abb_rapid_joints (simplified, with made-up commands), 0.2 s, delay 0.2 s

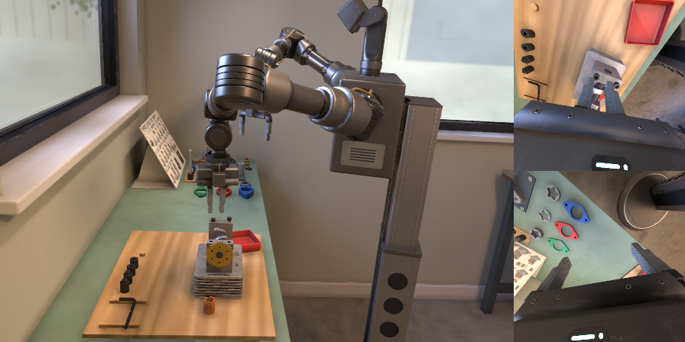R joints 120 32 -113 124 -71 17 -67, 446 -218 1146, 0 0 -100, -92 39 0, 110. L joints 114 49 -124 127 -68 3 -81, 422 335 1059, 0 0 -100, -90 -43 0, 21. Torso joints 850. Base. Camera 88 1431 1533, 19 -93 -30, -97 -22 6
T_ROB_R: MoveAbsJ [119.7,32.1,-113.0,123.6,-70.8,17.1,-67.4], v10, fine, tool0;
T_ROB_R: g_MoveTo 110.0;
T_ROB_L: MoveAbsJ [114.1,49.1,-124.4,126.5,-68.4,3.2,-81.3], v10, fine, tool0;
T_ROB_L: g_MoveTo 20.9;
Set_torso [850.2];
Set_base [0.0,0.0,0.0];

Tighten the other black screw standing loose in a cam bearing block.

T_ROB_R: MoveAbsJ [119.8,32.1,-113.0,123.6,-70.8,17.2,-67.4], v10, fine, tool0;
T_ROB_L: MoveAbsJ [114.3,49.6,-123.3,128.8,-69.5,3.4,-28.3], v50, fine, tool0;
